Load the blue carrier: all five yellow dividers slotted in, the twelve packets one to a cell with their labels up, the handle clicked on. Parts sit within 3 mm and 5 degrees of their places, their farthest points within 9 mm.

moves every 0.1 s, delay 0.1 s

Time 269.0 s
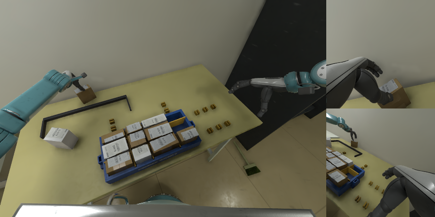C552 R583600331467593482452500588096t516479618i521615619m504616620e632551250 L389625388503593537567525430061t515491625i521415625m504415625e397576281 E501552

L500505500
L501504500
hold
hold
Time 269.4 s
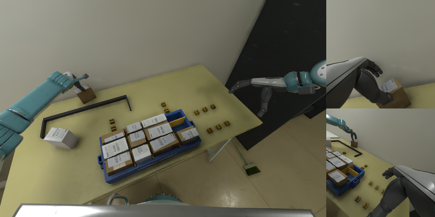C552 R583600331467593482452500588096t516479618i521615619m504616620e632551251 L389627388503593537568525431061t515491625i521415625m504415625e398577281 E501552

hold
L502509498t500496500i500505500m500505500
L503518496501501500500
L502519497t500496500i500505500m500505500
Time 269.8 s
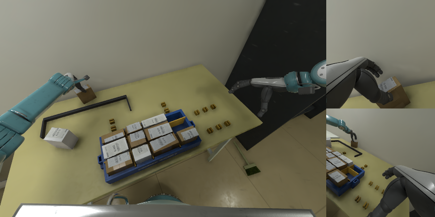C552 R583600331467593482453500588096t516479618i521615619m504616620e632551251 L389630387503593537567526431055t515489625i521419625m504419626e399579280 E501552

L501514499t500496500i500505500m500505500
L500509500t500496500i500505500m500505500
L500505501t500496500i500505500m500505500
Lt500496500i500505500m500505500
